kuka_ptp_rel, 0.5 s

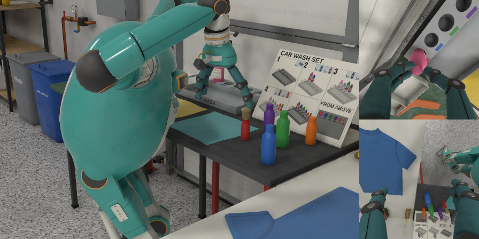R joints -48 92 97 115 -60 103 66, 289 -429 1115, 14 16 -98, -77 63 0, 126, tips 0 -75 146, 12 74 147, -12 74 147. L joints 87 111 -90 61 -67 81 -135, 336 733 957, -3 4 -100, -24 -97 -3, 22, tips 0 19 146, 12 -17 146, -12 -23 147. Torso joints 436. Base. Camera 218 -1568 1468, -3 94 -34, 100 3 -1

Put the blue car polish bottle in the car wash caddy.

R: PTP_REL {A1 0.00, A2 0.08, A3 0.02, A4 -0.02, A5 0.00, A6 -0.01, A7 0.07}
L: PTP_REL {A1 2.58, A2 6.05, A3 7.68, A4 20.73, A5 -4.98, A6 4.14, A7 17.21}
L: GRIP(52.7)
L: SET_thumb({thumb_x 0.0, thumb_y 14.5, thumb_z -1.0})
L: SET_index({index_x 0.0, index_y -14.8, index_z -0.1})
L: SET_middle({middle_x 0.0, middle_y -10.5, middle_z -0.1})
